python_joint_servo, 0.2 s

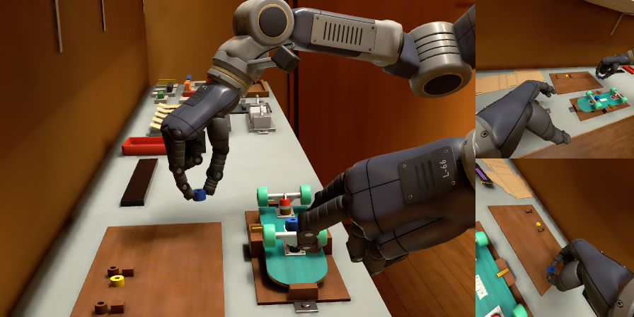R joints 35 57 -64 74 56 -65 -9, 610 -145 66, 0 0 -100, 82 57 0, 5, tips 16 33 124, 16 61 125, 7 44 64, -10 42 58, -21 41 52. L joints -96 5 121 126 43 -90 11, 406 152 121, 10 -70 -70, -99 -14 0, 91, tips 15 6 124, 24 -100 125, 6 -101 125, -10 -40 66, -21 -39 59. Torso joints 559. Base. Camera 459 704 331, 11 -96 -26, -99 -11 -3
right.servo_j([0.615, 0.991, -1.118, 1.292, 0.969, -1.135, -0.154])
right.gripper.move(0.005)
right.move_thumb(0.016, 0.033, 0.124)
right.move_index(0.016, 0.061, 0.125)
right.move_middle(0.007, 0.044, 0.064)
right.move_ring(-0.010, 0.042, 0.058)
right.move_little(-0.021, 0.041, 0.052)
left.servo_j([-1.673, 0.079, 2.117, 2.196, 0.753, -1.571, 0.191])
left.gripper.move(0.091)
left.move_thumb(0.015, 0.006, 0.124)
left.move_index(0.024, -0.100, 0.125)
left.move_middle(0.006, -0.101, 0.125)
left.move_ring(-0.010, -0.040, 0.066)
left.move_little(-0.021, -0.039, 0.059)
torso.move(0.559)
base.move(0.000, 0.000, 0.000)

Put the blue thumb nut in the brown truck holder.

right.servo_j([0.618, 0.951, -1.154, 1.260, 0.935, -1.066, -0.141])
right.gripper.move(0.000)
right.move_thumb(0.016, 0.037, 0.122)
right.move_index(0.017, 0.056, 0.124)
right.move_middle(0.007, 0.044, 0.065)
right.move_ring(-0.010, 0.042, 0.057)
right.move_little(-0.022, 0.041, 0.052)
left.servo_j([-1.673, 0.077, 2.116, 2.197, 0.753, -1.571, 0.193])
left.move_thumb(0.015, 0.007, 0.124)
left.move_middle(0.006, -0.100, 0.125)
left.move_little(-0.021, -0.039, 0.060)
